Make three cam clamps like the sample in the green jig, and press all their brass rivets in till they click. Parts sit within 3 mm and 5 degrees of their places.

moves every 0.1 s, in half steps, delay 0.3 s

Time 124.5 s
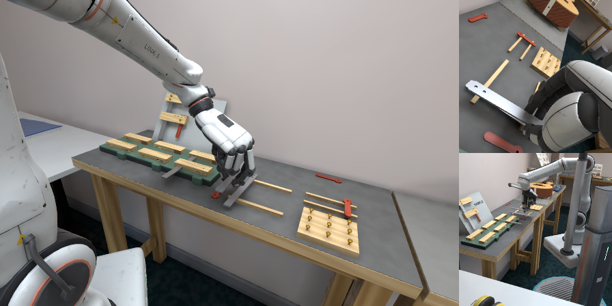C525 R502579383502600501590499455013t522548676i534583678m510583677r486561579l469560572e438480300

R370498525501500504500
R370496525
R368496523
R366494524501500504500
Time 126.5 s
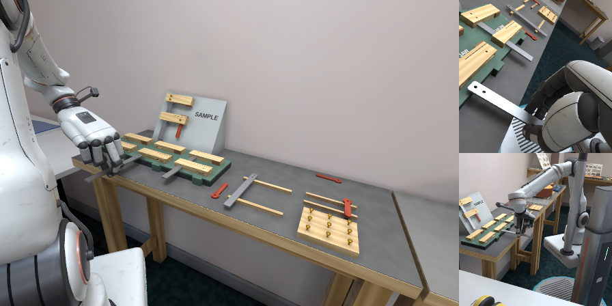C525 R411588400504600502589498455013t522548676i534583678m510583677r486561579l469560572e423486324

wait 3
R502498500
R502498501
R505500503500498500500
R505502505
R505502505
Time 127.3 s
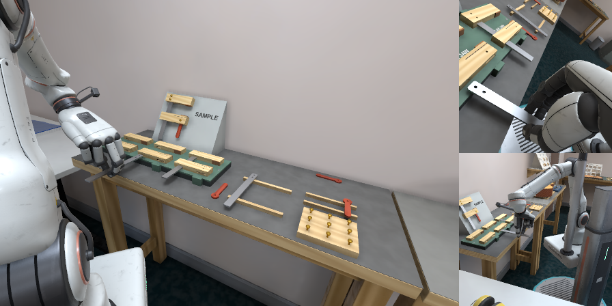C525 R412589400504600502589498455013t522548676i534583678m510583677r486561579l469560572e424486324

R506498507
R506496507
R504498507
R504498507
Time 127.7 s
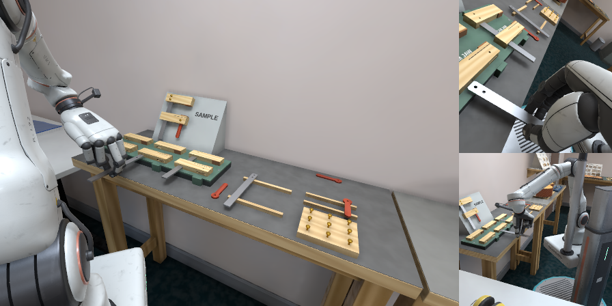C525 R412589401504600502589498455013t522548676i534583678m510583677r486561579l469560572e423486325

R503498505
hold
R502498500
hold
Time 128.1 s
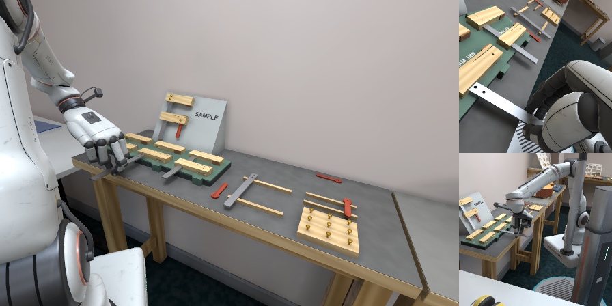C525 R413589403504600502589498455013t521548676i534583678m510583677r486561579l469560572e423486326

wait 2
R505498503
R506498509
R511498520
R516498529
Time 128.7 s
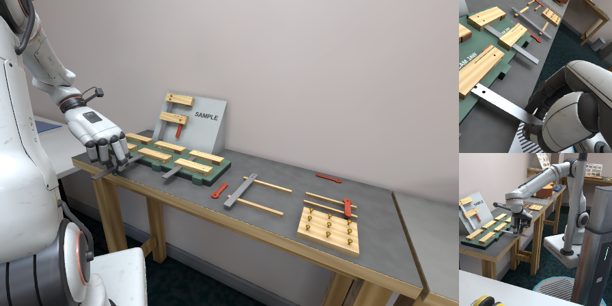C525 R413589404504600502589498455013t521548676i534583678m510583677r486561579l469560572e423486327

R521498534500500502500
R521496536
R522496538t504532488m498485493
R520498536
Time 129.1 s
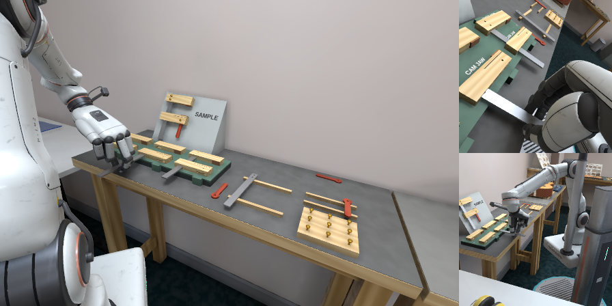C525 R416589409503600502589498455013t521548676i534583678m510583677r486561579l469560572e423488330

R518500531
R514498523
R510496516
R507496511
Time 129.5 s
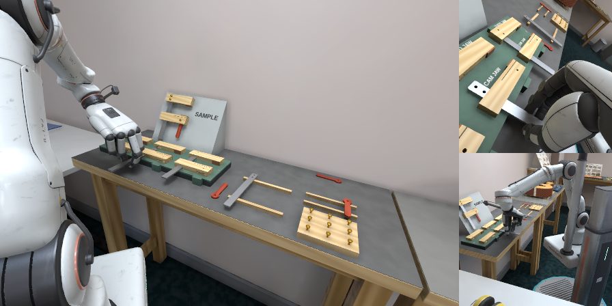C525 R420589417502600501589498455014t521548676i534583678m509583677r486561579l469560572e423490335

R503498505
R502502501
R502502500
R501502498
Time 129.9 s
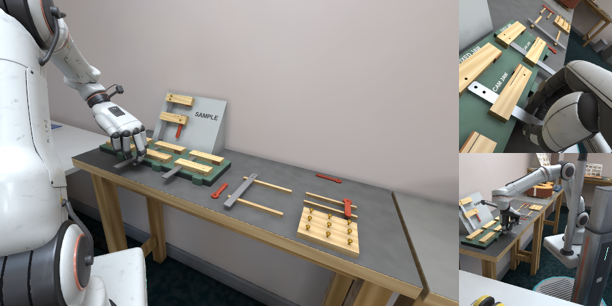C525 R422589421502600502590499455014t521548676i534583678m509583677r486561579l469560572e423491338

R501502498
hold
R502500500
hold
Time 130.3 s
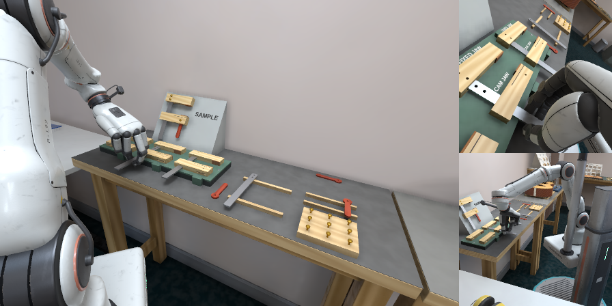C525 R422590421503600502590499455014t521548676i534583678m509583677r486561579l469560572e423491338

R502496500
R502494500
R502494501
R502496501
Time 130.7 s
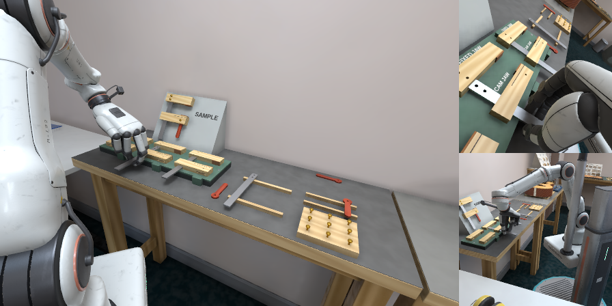C525 R422590421503600502590499455014t521548676i534583678m509583678r486561579l469560572e423491338

hold
hold
Rt503525491i497486495m499489495
Rt501509498i499495499m500496499
